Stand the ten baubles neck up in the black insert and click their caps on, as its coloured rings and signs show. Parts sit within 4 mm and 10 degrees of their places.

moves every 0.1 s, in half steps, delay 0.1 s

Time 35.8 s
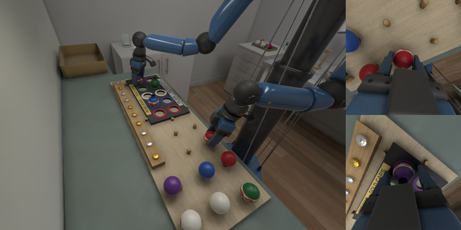C542 R455619457487599504530500596075e542558445 L542617348476597503513500599053e636565357

R505436495484504497500 L500452500511500506500
R511428482474506498500 L500454502518502511500
R522428465466506494500 L497458504526502517500
R535438449465506494500 L497460504529502519500
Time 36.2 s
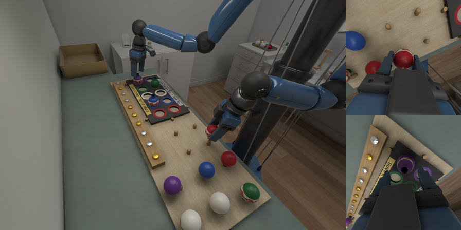C542 R456606455488599493532511594075e542557446 L542608349471595511514493599053e637565357

R541452436463506494500 L495460503531504520500
R549466427463504494500 L491460503531504520500
R550476421463502494500 L487460504529504519500
R552484420461500491500 L485462506529504517500
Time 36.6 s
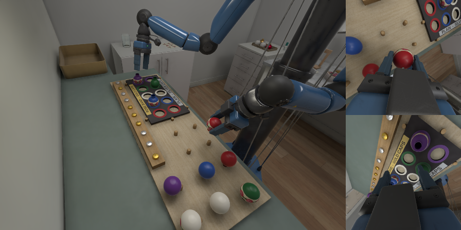C542 R465595442491594467537534586075e546559447 L541599349458585533519473594053e640566355

R555486418461500489500 L483464507529502517500
R555486418463498490500 L476468510529502519500
R555486418463496490500 L472470511529502519500
R555486418464494488500 L470474511529504519500
